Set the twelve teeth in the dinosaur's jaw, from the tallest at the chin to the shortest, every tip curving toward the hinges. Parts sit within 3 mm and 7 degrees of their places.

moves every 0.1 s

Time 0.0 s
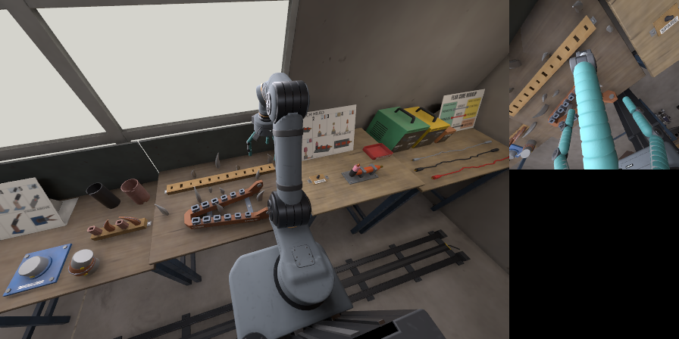C549 R513648401500600499597500526128e520553347

hold
R495499497500499500500
R488498492500497500500
R476496485500492500500
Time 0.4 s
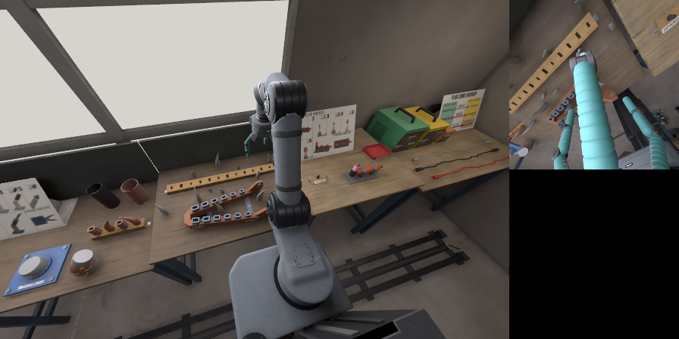C549 R509647399500600499596500529128e518552345

R465493479500487500500
R458492475500484500500
R455492473500481500500
R456492473500479500500
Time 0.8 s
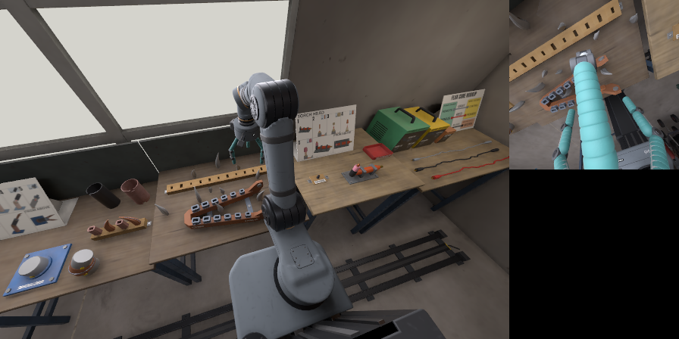C549 R491644388500600500584500554128e510549337

R456492474500478500500
R456492474499479500500
R456492473499480500500
R459492475500483500500
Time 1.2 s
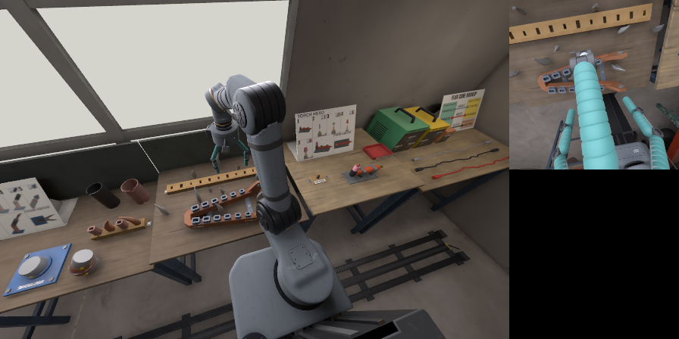C549 R471640376501600500563499577128e502547330

R464493478500486501500
R473495483499490501500
R482497489499494500500
R490499494
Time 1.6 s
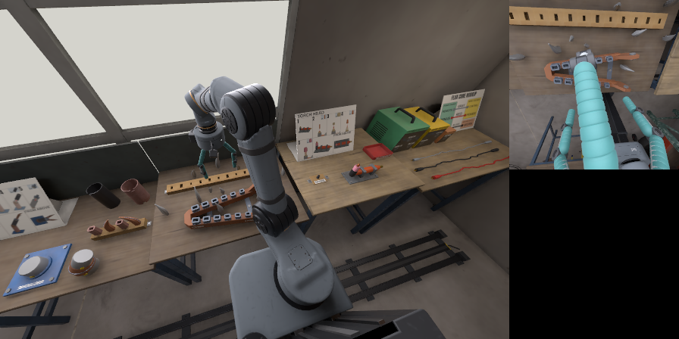C549 R461638370501600500553500585128e496547326

hold
hold
hold
hold
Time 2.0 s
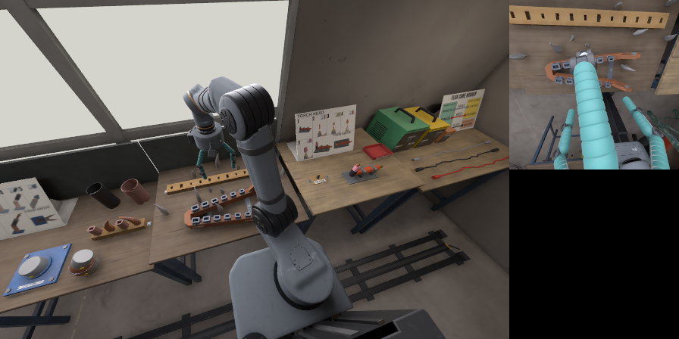C549 R460638370500600500553500585128e496547326

hold
hold
R500504500e500504499
R500510500e500510499
R500517500e501517500
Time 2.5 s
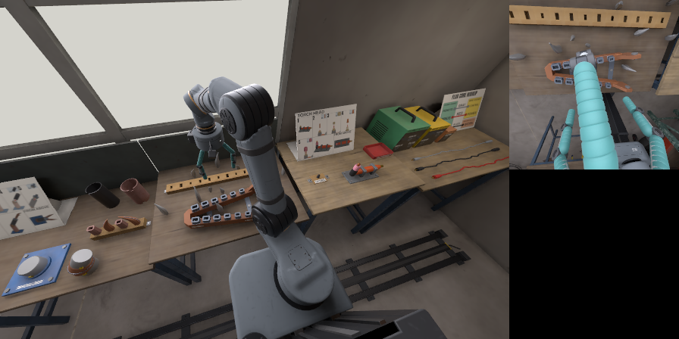C549 R460638370500600500553500585128e496547326

R500522501e500520500
R500526501e499521501
R500524500e500520500
R500521500e501520499
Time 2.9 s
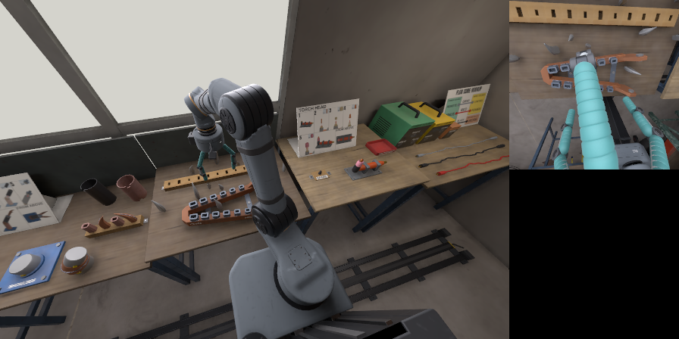C549 R460640370500600500553500585128e496547326

R500519500e501520499
R500520500e501520499
R500519500e501519499
R500519500e500519499
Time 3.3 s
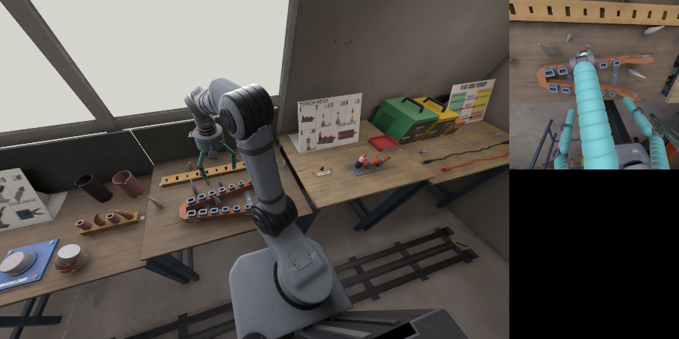C549 R460640370500600500553500585128e496547326

R500520500e500520500
R500520500e501520500
R500520500e501520500
R500519500e500520499
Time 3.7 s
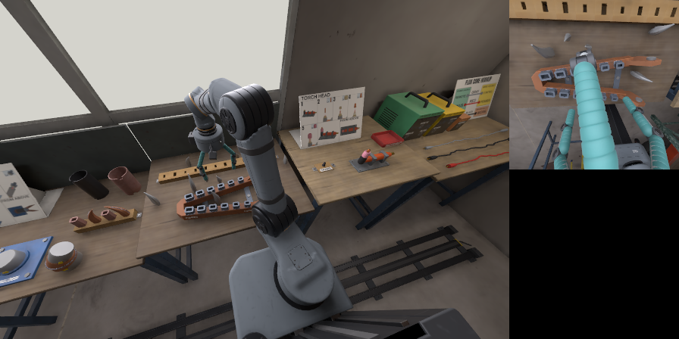C549 R460640370500600500553500585128e496547326

R500515500e501519498
R500509500e501515498
R500503500
hold
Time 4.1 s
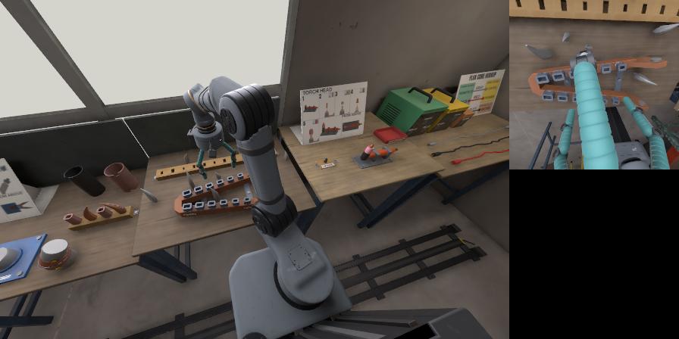C549 R460638370500600500553500585128e496547326

hold
hold
R500501500
B500503500
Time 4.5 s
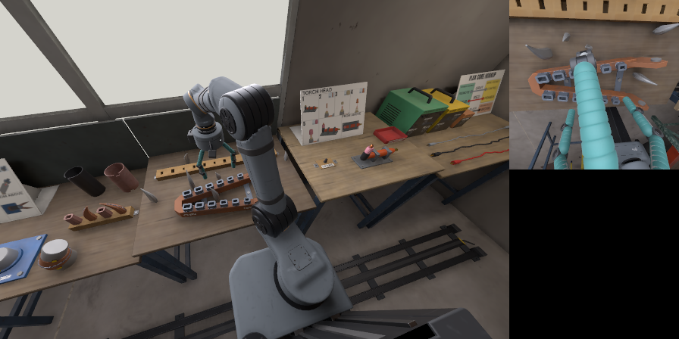C549 R460638370500600500553500585128e496547326

B500514500
B500529500
B500540500
B500541500
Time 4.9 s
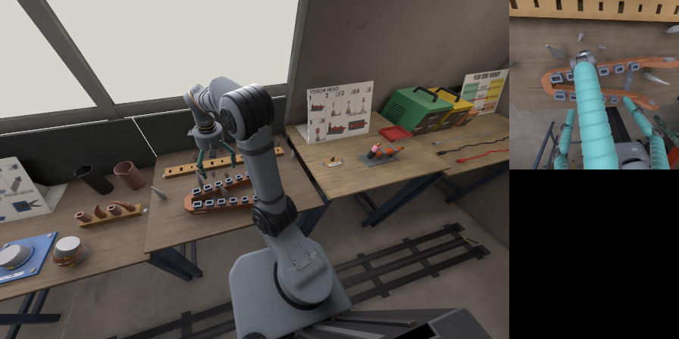C549 R460638370500600500553500585128e499547327

B500532500
B500515500
hold
R504499501500500501500
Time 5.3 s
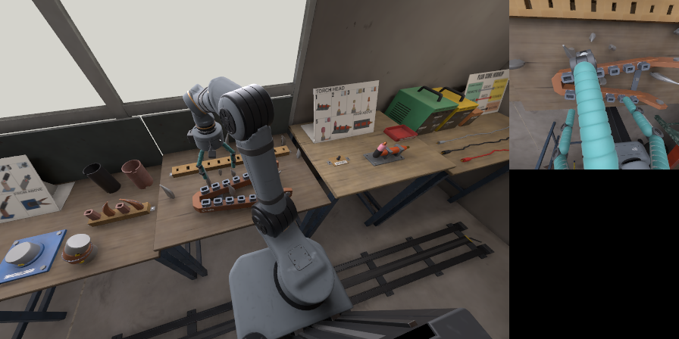C549 R460638370500600500553500585128e495547326

hold
R498501499
hold
hold
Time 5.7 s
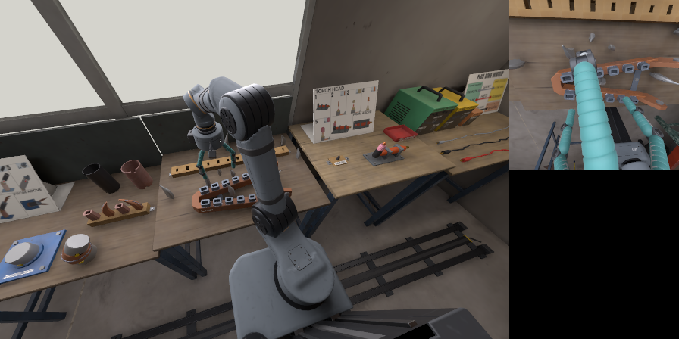C549 R460638369500600500553500585128e496547326

hold
hold
R500502508501498500460
R500504518502495499460
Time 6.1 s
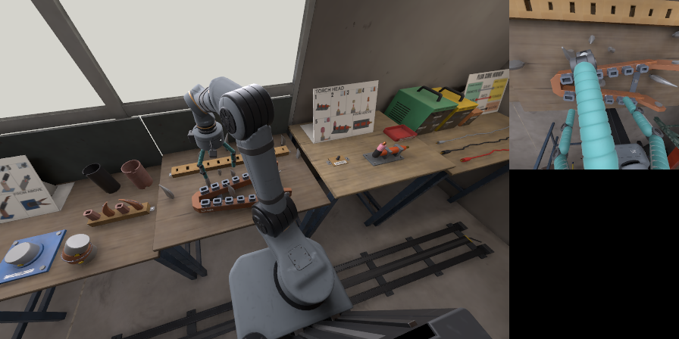C549 R460639372500600501551499586126e496547327

R500507532504491498460
R499509542507487498460
R499510548509484497460
R499510550510482496460
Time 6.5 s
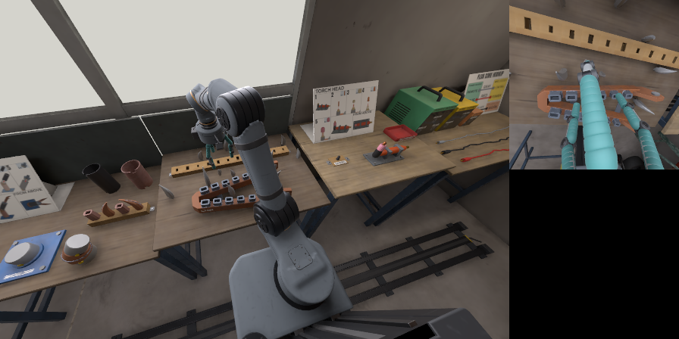C549 R460643390503599511532489594093e492552335

R499510551510480495462
R498509551511480494500
R499509551511480493500
R499509550511480493500
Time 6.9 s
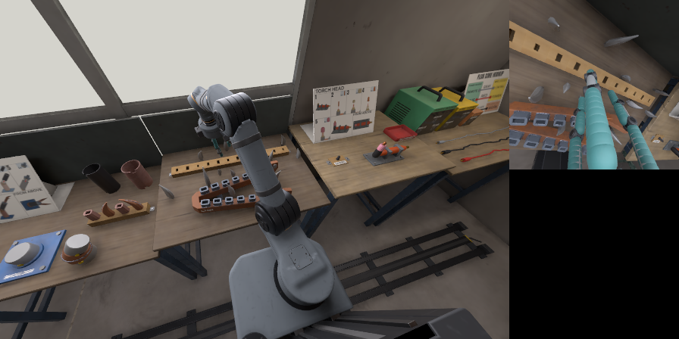C549 R460647412507596526500474596060e488560345

R499509551510481492500
R499509549509483492500
R498509544508486493500
R499507537506489495500
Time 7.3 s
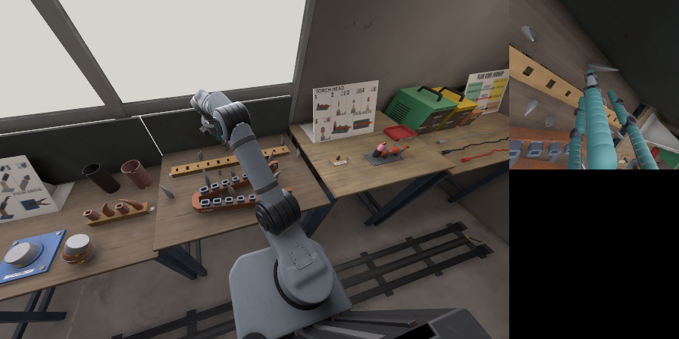C549 R460651432510592538475465590060e484571354

R499504527505493497500
R500502517503496498500
R499500508502498499500
R499500503
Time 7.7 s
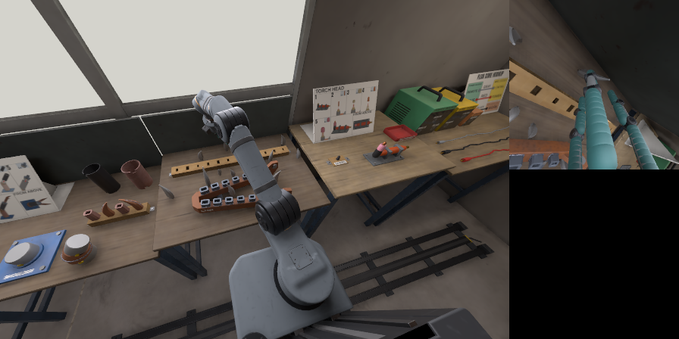C549 R460652438511590542469463588060e483577358

hold
hold
hold
R499505503500500500485
R498513507
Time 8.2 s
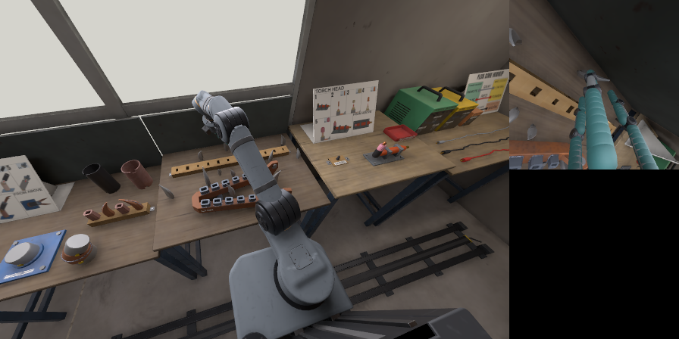C549 R460653439511590542469463587059e482578359

R499522512
R502528514501500500500
R503527513
R502521511
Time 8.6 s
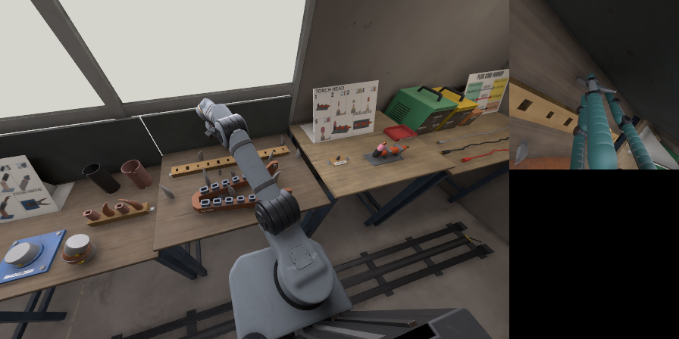C549 R460664444511590542469463588045e481587363

R501514507
R501509504
R501504503
hold
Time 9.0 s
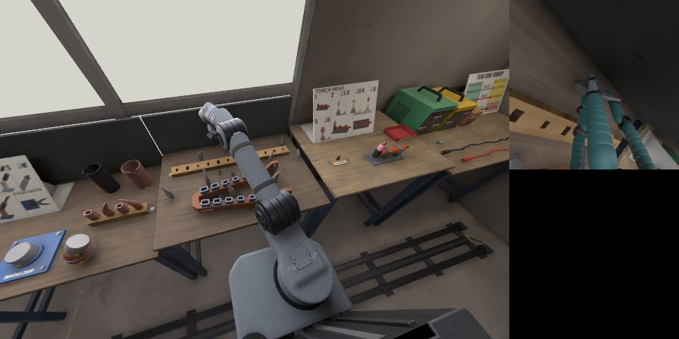C549 R461669447511590543469462587045e481591365

hold
R499500500500500500460
R499500500500500500460
R500500500500500500460
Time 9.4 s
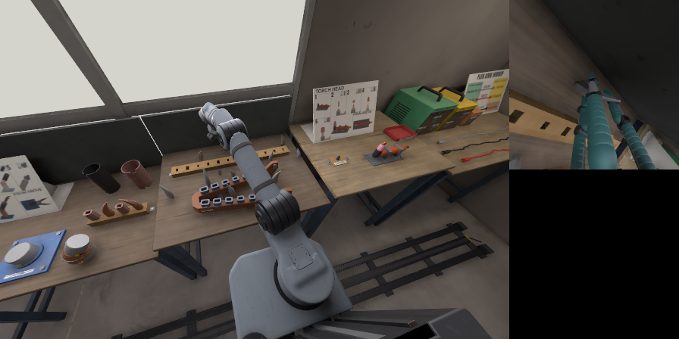C549 R461669447511590543469462587038e481591365

R500499500500500500460
hold
hold
hold
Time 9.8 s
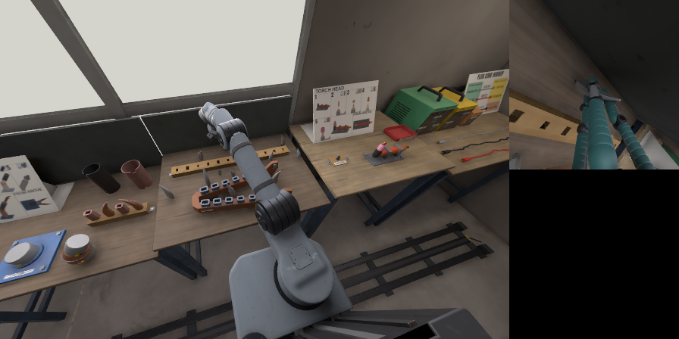C549 R461669447511590542469463587028e481591365

R500500500
hold
hold
R500490498
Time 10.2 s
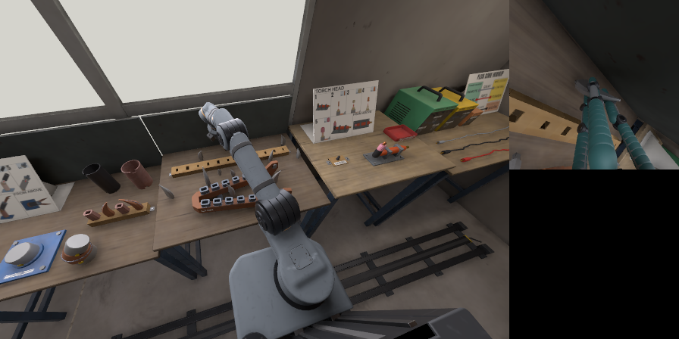C549 R461668446511590542469463587027e481591365

R500481492
R498473478500503501500
R495470463499507501500
R492472453498510500500
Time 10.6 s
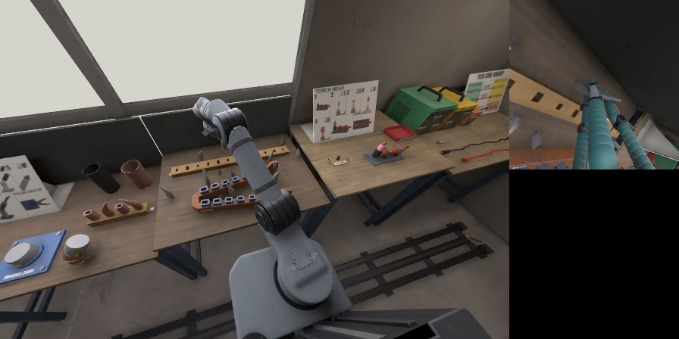C549 R459657435512590542475462589027e482578358

R491479449497512500500
R491483448498513500500
R492485448498514500500
R491485446498514499500
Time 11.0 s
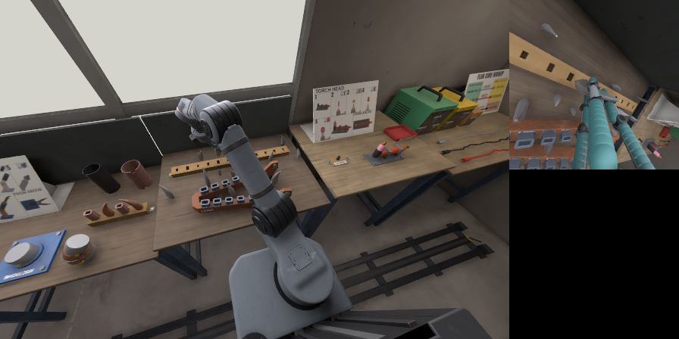C549 R455650413520591536493464593027e478566345

R491485447498514499500
R490485447499515499500
R491486448499515499500
R490487447499514499500
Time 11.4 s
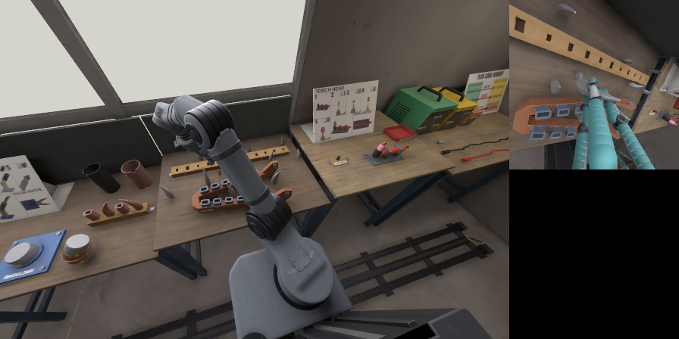C549 R451644390528591531513465593027e474559333

R490488446499513499500
R490491446500513499500
R491497448500512499500
R492508456500509499500
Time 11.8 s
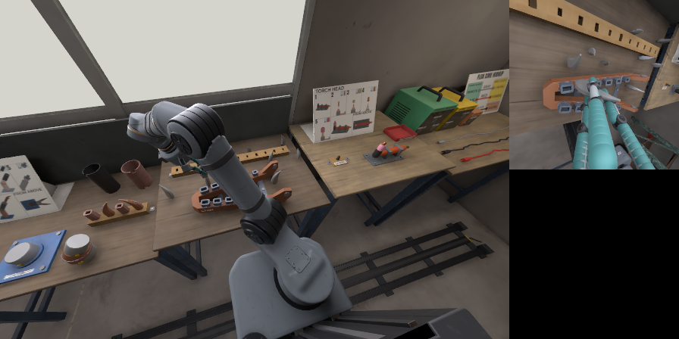C549 R447641368533591526529464589027e470555321

R493518466500507499500
R496520480
R499515492
R500508498
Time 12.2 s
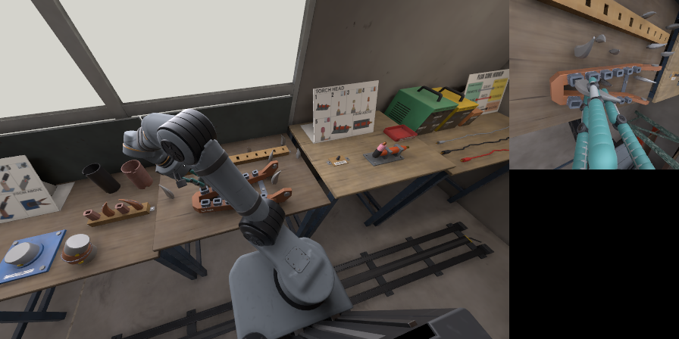C549 R445649360536590524532463587027e466556318

hold
hold
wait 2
R500500500500501500500
R499503499
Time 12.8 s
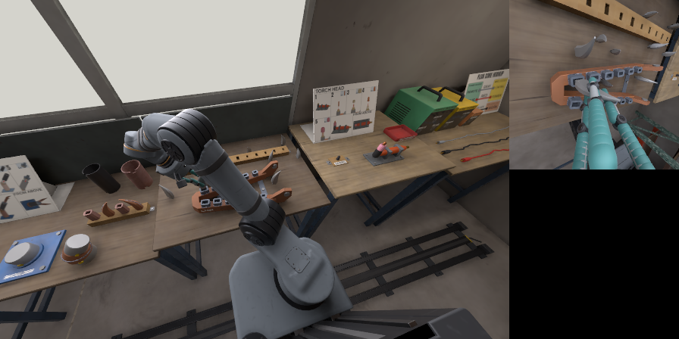C549 R445649361536590524533464587027e466557318

R499505499
R500505499
R500504500
R500504500
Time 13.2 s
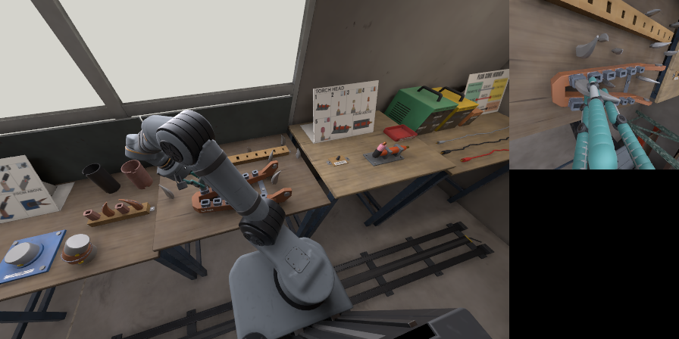C549 R445652360536590524533464587027e465557319

R500505500
R500505500
R499505500
R500505500
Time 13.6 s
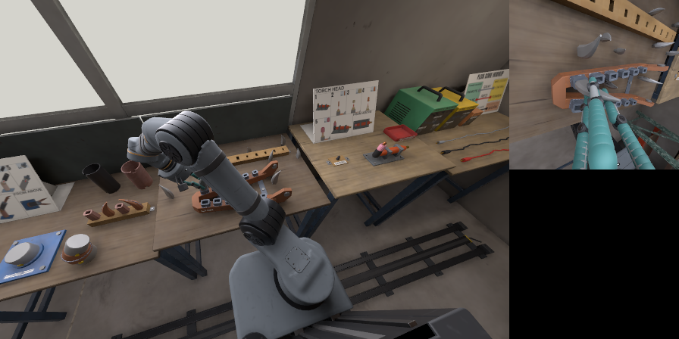C549 R445654360536590524533464587027e464558319

R500505500
hold
hold
R500502501500500500519
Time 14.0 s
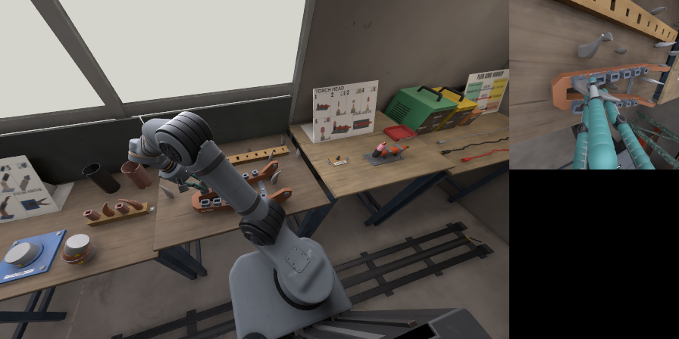C549 R445656360536590524533464587027e464559319

hold
hold
hold
hold
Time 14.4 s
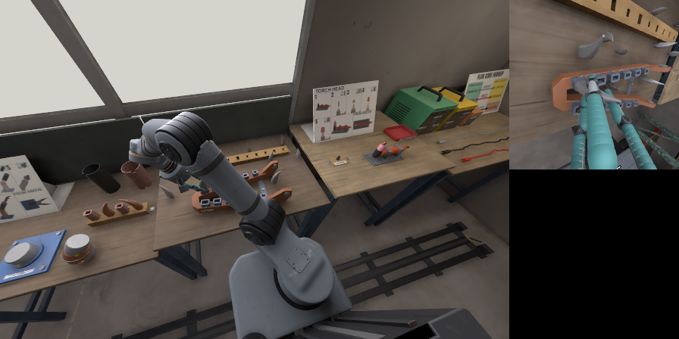C549 R445656360536590524533464587046e464559320

hold
hold
hold
R497492497
R493482495
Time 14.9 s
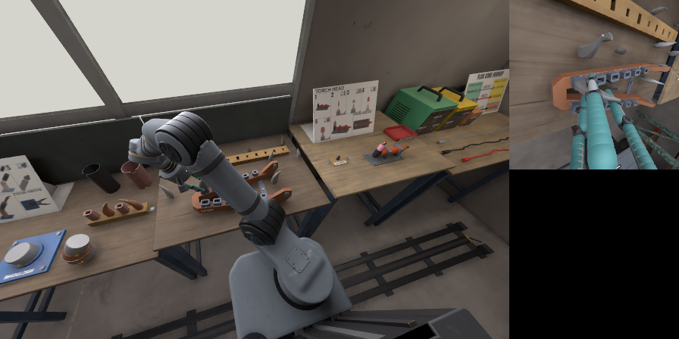C549 R445655360536590524533464587046e464558319

R488470492
R486462492500502501500
R489464504500510507500
R496474520499519514514
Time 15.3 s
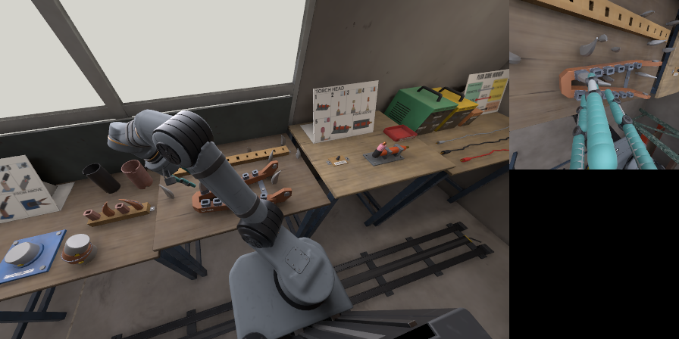C549 R440640359533592522540465585046e466556317

R502486530498525517500
R504494532496528518500
R504500531495529518500
R505507530494528517500
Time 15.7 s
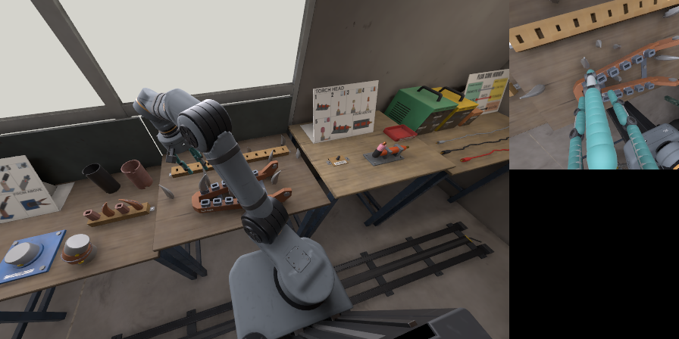C549 R440636371514599507577485562060e475555328

R505517525495523513500
R503525517496516509500
R500524507498508505500
R500517502
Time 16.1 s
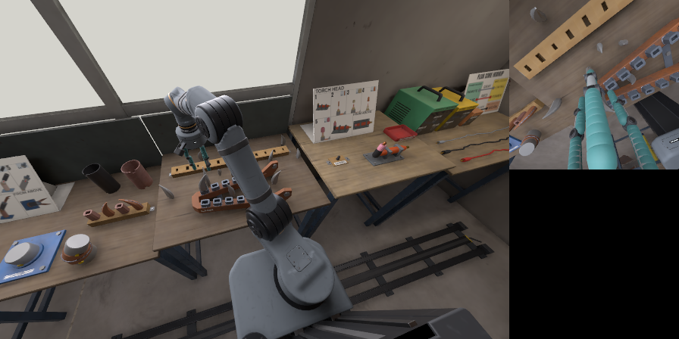C549 R442645379501600499591500540060e479558336

R500508500
hold
hold
hold
hold
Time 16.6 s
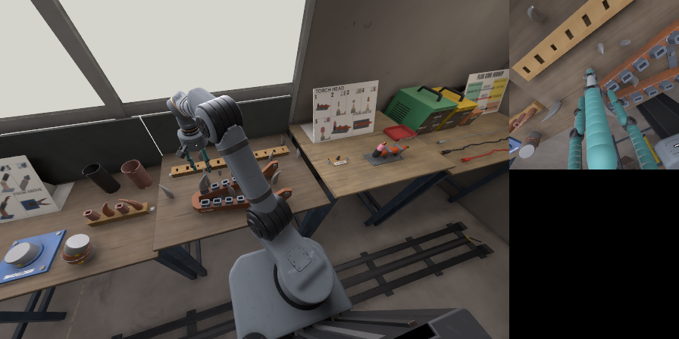C549 R442647379500600500591500540060e479558336

R499507500500500500484
R499515500500499500500
R499527500
R500536500
